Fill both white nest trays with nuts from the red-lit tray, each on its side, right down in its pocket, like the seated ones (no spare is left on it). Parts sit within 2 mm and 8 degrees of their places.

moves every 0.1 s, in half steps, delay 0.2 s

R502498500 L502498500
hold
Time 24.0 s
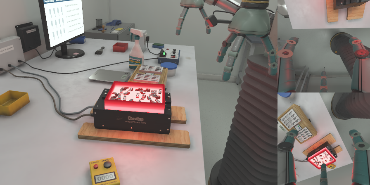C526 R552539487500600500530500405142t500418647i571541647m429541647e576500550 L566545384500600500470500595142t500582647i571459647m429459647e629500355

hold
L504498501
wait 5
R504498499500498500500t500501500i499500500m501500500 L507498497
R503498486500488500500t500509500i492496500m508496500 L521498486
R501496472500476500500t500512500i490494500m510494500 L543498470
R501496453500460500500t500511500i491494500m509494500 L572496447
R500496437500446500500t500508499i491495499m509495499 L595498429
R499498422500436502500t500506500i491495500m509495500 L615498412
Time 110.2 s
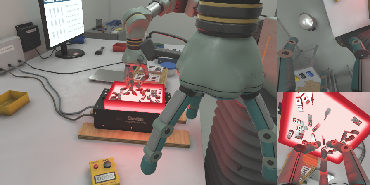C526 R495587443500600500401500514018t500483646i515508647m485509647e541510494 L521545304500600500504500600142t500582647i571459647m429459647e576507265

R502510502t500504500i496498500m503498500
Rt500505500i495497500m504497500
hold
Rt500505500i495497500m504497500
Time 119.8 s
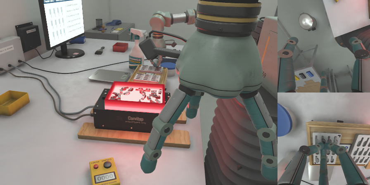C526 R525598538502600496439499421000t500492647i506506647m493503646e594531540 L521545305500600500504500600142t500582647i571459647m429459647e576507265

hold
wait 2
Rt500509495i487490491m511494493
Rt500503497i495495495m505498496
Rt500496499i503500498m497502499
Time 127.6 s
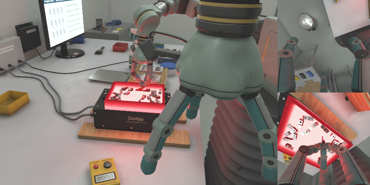C526 R505583441500600500600500501000t500492646i507505647m493503646e543512499 L521545304500600500504500600142t500582647i571459647m429459647e576507265

hold
hold
R502498502
R504496513500506502500
R508494534500520500500
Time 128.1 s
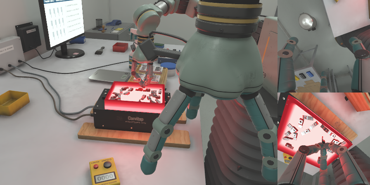C526 R505583441500600500600500501000t500492646i507505647m493503646e543511499 L521545304500600500504500600142t500582647i571459647m429459647e576507265

R514492564500538500500
R520492594498558500500
R526496619498574500500
R530498638500586500500
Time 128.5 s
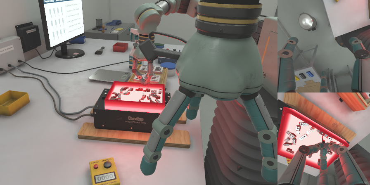C526 R506582447500600500599500489000t500492646i507505647m493503646e546511503 L521545304500600500504500600142t500582647i571459647m429459647e576507265

R532502647500592500500
R532502651500596500500
R532506651500596498500
R531506653500596498500e589524568
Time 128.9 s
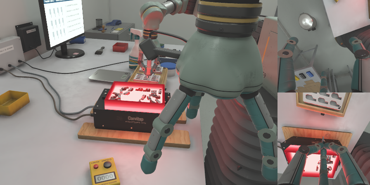C526 R511582469500600499583500444000t500492646i506505646m493503645e558514517 L521545305500600500505500600142t500582647i571459647m429459647e576507265

R532508651500596498500
R531510653500598498500
R534512651500598498500
R534514651502598498500
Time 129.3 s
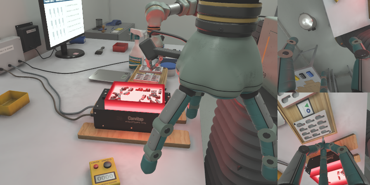C526 R515584494500600499542499409000t500492646i506505646m493503645e574518530 L521545305500600500504500600142t500582647i571459647m429459647e576507265

R532516649502596498500
R532522649502596498500
R530526640502590498500i491493494
R528528626502580498500
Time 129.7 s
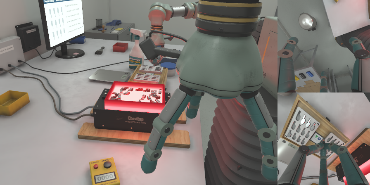C526 R521586518501600499488499401000t500492646i506505646m493503645e587524537 L521545305500600500504500600142t500582647i571459647m429459647e576507265

R523530602502564498500t500509496i489492493m509496494
R518532575502548500500t500507496i491493494m508496495
R513528549502532500500
R507520526
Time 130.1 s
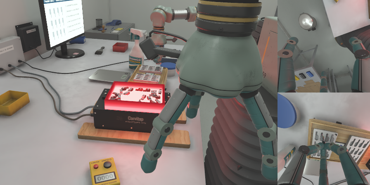C526 R525592538501600499447499415000t500492646i506505646m493503645e595529540 L521545305500600500504500600142t500582647i571459647m429459647e576507265

R504510511500508500500
hold
R502500498
hold
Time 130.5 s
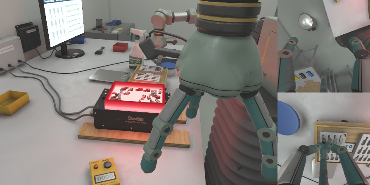C526 R526595543501600499438500421000t500492646i506505646m493503645e596531541 L521545305500600500504500600142t500582647i571459647m429459647e576507265

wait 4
R503496496
hold
hold
hold
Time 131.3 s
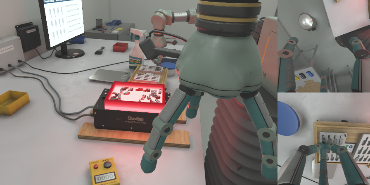C526 R526596543501600499438500422000t500492646i506505646m493503645e596531541 L521545305500600500505500600142t500582647i571459647m429459647e576507265

R500498498498490500500e493490496
R500498498496482497500
R500498498497474495500
R500498498497474495500
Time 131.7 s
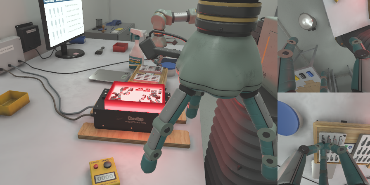C526 R526596543501600498440499420000t500492646i506505646m493503645e596531541 L521545305500600500504500600142t500582647i571459647m429459647e576507265

R500500498496480497500
R502502498
R502504498
R502506498
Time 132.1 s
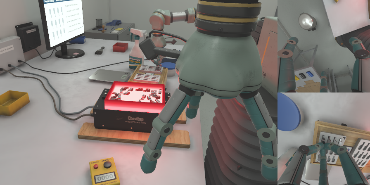C526 R526596542504600496451499413000t500492646i506505646m493503645e594530540 L521545305500600500504500600142t500582647i571459647m429459647e576507265

R502508498
R502508498
R502506498
hold
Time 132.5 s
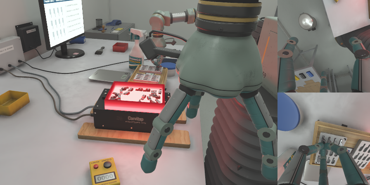C526 R526598542504600496452498412000t500492646i506505646m493503645e594530540 L521545305500600500505500600142t500582647i571459647m429459647e576507265

R502500500
hold
hold
hold
Rt500507497m508497496
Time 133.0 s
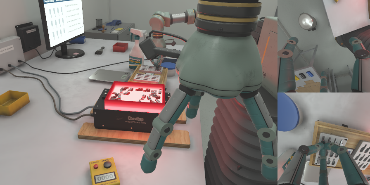C526 R526599543504600496452498412000t500492646i506505646m493503645e594530540 L521545305500600500504500600142t500582647i571459647m429459647e576507265

Rt500504498i495495496m505498497
Rt500499500i501499499m499502500
Rt500495500i506502500m495504501
Rt500494500
Rt500496501i505502501
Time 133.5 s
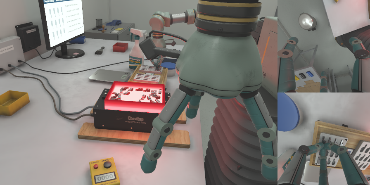C526 R526599543504600496452498412000t500491646i506505646m493503645e594530540 L521545305500600500504500600142t500582647i571459647m429459647e576507265

Rt500496501i505502501m496503501
R502494498t500497500m496502500
R502488498m497502500
R502480498
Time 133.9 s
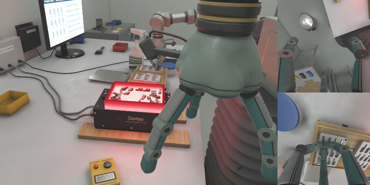C526 R526599543504600496452498412012t500486647i512507646m488507646e594530540 L521545305500600500504500600142t500582647i571459647m429459647e576507265

R500468492502496500500i501501500
R486454457503470505500
R470442413504440509500
R457442375506414511500
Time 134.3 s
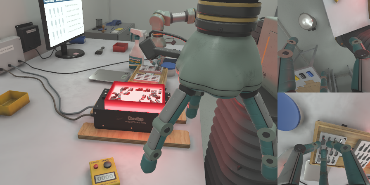C526 R526596542504600496452499412017t500483646i514508647m485509646e594530540 L521545305500600500504500600142t500582647i571459647m429459647e576507265

R451452356510400512500
R448464347512392513500
R447472345514390511500e420456460
R447478345515390509500
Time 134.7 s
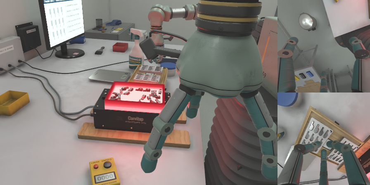C526 R519588526499600500490500400018t500483646i515509647m485509646e589526538 L521545305500600500504500600142t500582647i571459647m429459647e576507265

R445480343517390507500
R447484343519390506500
R446486341521388506500
R445488343524390505500
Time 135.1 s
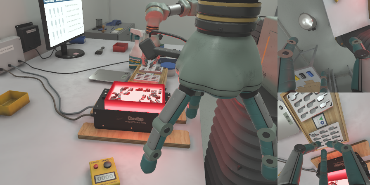C526 R509584501492599507550510414018t500483646i515509647m485509646e576519531 L521545305500600500504500600142t500582647i571459647m429459647e576507265

R445490343524390503500
R447492343528390501500
R447494345529392499500
R450498358529402498500e415468371
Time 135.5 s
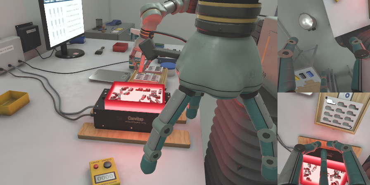C526 R499582476484598512590520461018t500483646i515509647m485509646e559512518 L521545305500600500504500600142t500582647i571459647m429459647e576507265

R457500375527414497500
R466502402523432498500
R476502426516450499500
R486504455510468500500
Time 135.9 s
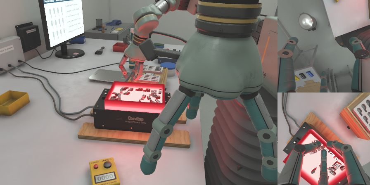C526 R490582452477596517596520519018t500483646i515509647m485509646e544507498 L521545304500600500504500600142t500582647i571459647m429459647e576507265

R493504474506480501500
R498502489502490500500
hold
hold
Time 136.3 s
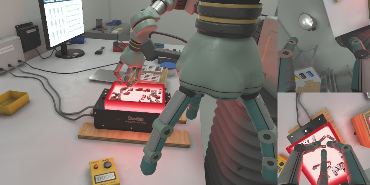C526 R487583442474595519589516543018t500483646i515509647m485509646e539506488 L521545304500600500504500600142t500582647i571459647m429459647e576507265

hold
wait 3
R503498507
hold
hold
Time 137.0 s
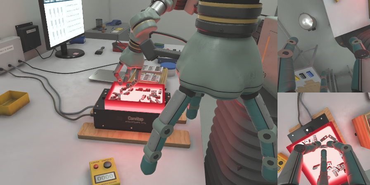C526 R486583442473595518588516544018t500483646i515509647m485509646e539506487 L521545304500600500504500600142t500582647i571459647m429459647e576507265

hold
hold
R502520502
R504538503
R504544503500498500500
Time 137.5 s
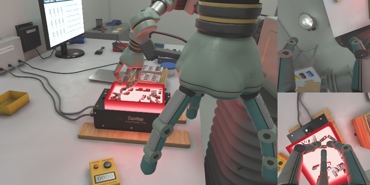C526 R486583442473595518588516544018t500483646i515509647m485509646e539506488 L521545304500600500504500600142t500582647i571459647m429459647e576507265

R504534501
R504520499
R509508498
R511504498
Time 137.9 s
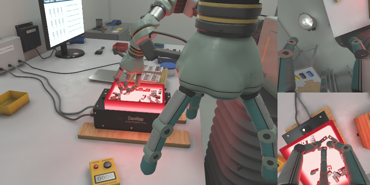C526 R486589442473595518588516545018t500483646i515509647m485509646e538510488 L521545304500600500504500600142t500582647i571459647m429459647e576507265

R513502496m496502502
R513502494m495502503
R513500494m494503504
R513500494m493504504
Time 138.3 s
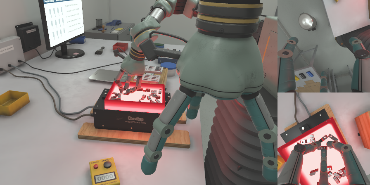C526 R487591442473595518588517545015t500483646i515509647m489506644e538510488 L521545304500600500504500600142t500582647i571459647m429459647e576507265

R513500494m492505505
R515498495m491505504
R515492497m490505505
R511482498m496502501
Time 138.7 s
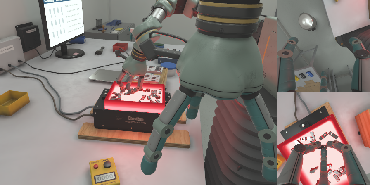C526 R489590440473595518588517545015t500483646i515509647m489506645e538510487 L521545304500600500504500600142t500582647i571459647m429459647e576507265

R509466498500498500500m502499499
R507456497501488496500m504498498
R506452499504474491500
R502456502507454483500m502499499
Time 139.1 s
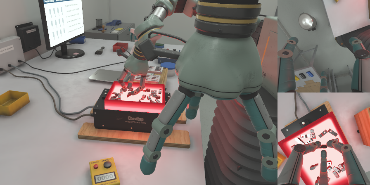C526 R491589439473595518588516545021t500483646i515509647m482510648e538508487 L521545304500600500504500600142t500582647i571459647m429459647e576507265

R499466504509432477500
R499476506509414473500
R499484506508404471500
R499490506506398471500
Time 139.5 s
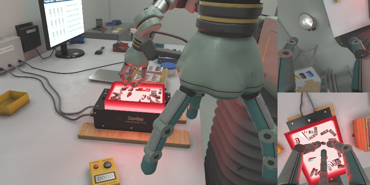C526 R491582439477596516577508564018t500483646i515509647m485509647e540504487 L521545304500600500504500600142t500582647i571459647m429459647e576507265

R499494504503394472500
R499500504501392474500
R499506504499392475500
R499510504498402479500
